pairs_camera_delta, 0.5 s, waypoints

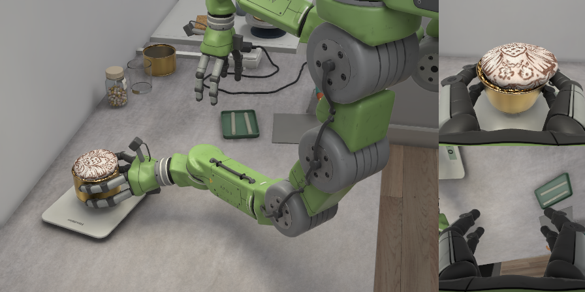R -1 -140 1585, -2 83 55, 44 -49 75, 109, tips 19 -62 147, 18 63 146, -18 63 146, -18 -62 147. L -266 75 1497, -94 13 31, 20 -53 82, 93, tips 18 57 147, 18 -52 147, -18 -53 147, -18 56 147. Camera 1711, -2 -84 -54

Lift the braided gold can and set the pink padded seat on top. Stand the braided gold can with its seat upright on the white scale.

R: position x=+0 y=+0 z=+0 grip=+1 thumb thumb_x=+0 thumb_y=+0 thumb_z=+0 index index_x=+0 index_y=+0 index_z=+1 middle middle_x=+0 middle_y=+0 middle_z=+0 ring ring_x=+0 ring_y=+0 ring_z=+0 | L: position x=-9 y=+13 z=+6 rotation rx=-0.1 ry=-1.2 rz=-0.9 grip=-15 thumb thumb_x=+0 thumb_y=-10 thumb_z=+1 index index_x=+0 index_y=+18 index_z=+0 middle middle_x=+0 middle_y=+18 middle_z=+0 ring ring_x=+0 ring_y=-24 ring_z=+0
